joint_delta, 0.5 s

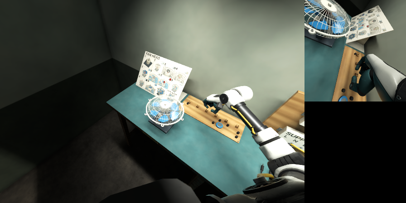R joints 5 54 95 58 -64 -14, 454 -493 120, -4 -8 -100, 96 27 -6, 10, tips 17 29 106, 17 65 108, 6 44 74, -10 40 66, -22 39 59. Torso joints 430. Base. Head -15 46. Camera 70 -27 708, 67 -18 -72, -26 -97 0

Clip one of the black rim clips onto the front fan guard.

R397592338702688241500t500500500i500500500m500500500r500500500l500500500 B500500500 E500500
